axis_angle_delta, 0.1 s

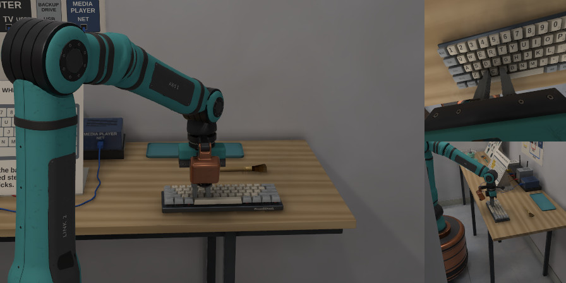R 596 123 803, 0 0 -100, 75 -67 0, 21. Base. Camera -563 -982 1486, 69 64 -33, 68 -73 1

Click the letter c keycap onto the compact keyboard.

position: 0.0 0.1 0.8
base: 0.0 0.0 0.0
